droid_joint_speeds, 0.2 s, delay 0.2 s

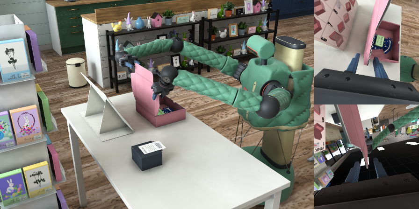R joints 117 22 -115 59 28 72 90, 943 22 310, -24 97 0, -97 -24 0, 40. L joints 116 50 -96 81 -51 79 -44, 878 290 210, 14 -57 -81, -97 -23 0, 40. Torso joints 330. Base. Camera 1307 1930 954, -23 -88 -42, -97 26 -2

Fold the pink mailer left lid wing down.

[0.00, 0.00, 0.00, 0.00, 0.00, 0.00, 0.00, 1.00, 0.00, 0.01, 0.00, 0.01, 0.00, 0.00, 0.01, 1.00, 0.000, 0.000, 0.000, 0.00]
